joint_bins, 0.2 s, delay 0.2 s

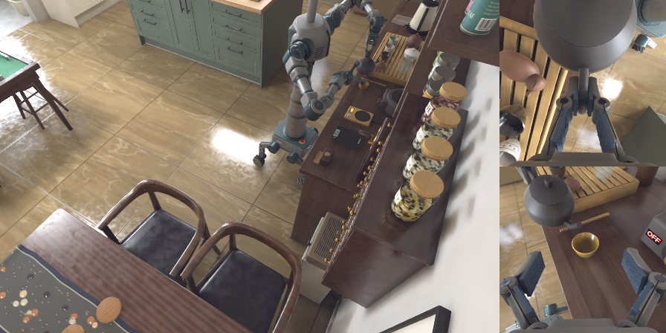R joints 67 40 -89 137 -152 36 44, 337 80 1044, 27 87 -41, 95 -30 -2, 96. L joints 41 96 -40 139 -84 79 -22, 290 348 1035, 6 -13 -99, -92 -39 -1, 8. Torso joints 414. Base. Camera 713 -1602 2268, -35 48 -81, 82 58 -1

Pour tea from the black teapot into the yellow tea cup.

128 128 128 129 128 129 128 254 140 101 132 128 125 168 147 1 128 128 128 128
